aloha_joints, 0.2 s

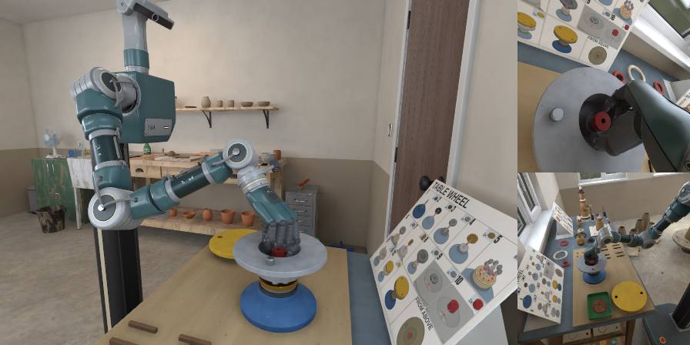R joints 23 18 -13 99 1 -89 36, 588 -225 140, -2 -1 -100, 91 -42 -1, 23, tips 16 20 125, 15 74 126, 7 43 69, -10 42 60, -22 40 54. Torso joints 799. Base. Camera 701 -738 400, -29 94 -17, 95 30 1
[0.404, 0.321, -0.225, 1.731, 0.015, -1.547, 0.625, 0.24, 0.016, 0.020, 0.125, 0.015, 0.074, 0.126, 0.007, 0.043, 0.069, -0.010, 0.042, 0.060, -0.022, 0.040, 0.054, 0.799, 0.000, 0.000, 0.000]

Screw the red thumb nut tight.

[0.400, 0.475, -0.214, 1.710, 0.453, -1.365, 0.179, 0.25, 0.016, 0.020, 0.124, 0.015, 0.074, 0.126, 0.007, 0.043, 0.074, -0.010, 0.041, 0.063, -0.021, 0.039, 0.056, 0.799, 0.000, 0.000, 0.000]
